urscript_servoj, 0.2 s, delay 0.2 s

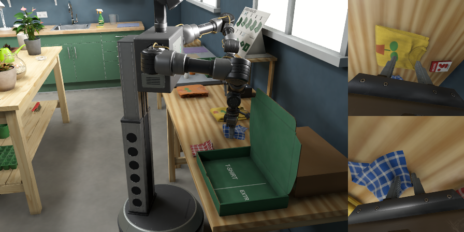R joints 88 6 -123 102 -55 -9 11, 435 -64 840, 1 5 -100, -12 -99 -5, 30. L joints 105 45 -126 131 -57 -12 100, 410 271 951, 9 -11 -99, 94 34 5, 51. Torso joints 797. Base. Camera 459 -1657 1658, -19 89 -41, 98 20 -2
servoj([1.5355, 0.1001, -2.1511, 1.7798, -0.9566, -0.1592, 0.1871]) # right
rq_move(186) # right
servoj([1.8285, 0.7835, -2.1938, 2.2885, -0.9888, -0.2093, 1.7379]) # left
rq_move(138) # left
set_torso([0.797])
set_base([0.000, 0.000, 0.0000])

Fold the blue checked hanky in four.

servoj([1.5511, 0.1035, -2.1410, 1.7945, -0.9673, -0.1498, 0.1981]) # right
servoj([1.8171, 0.7727, -2.1832, 2.2756, -0.9806, -0.2082, 1.6222]) # left
rq_move(145) # left
set_base([0.000, 0.000, 0.0001])
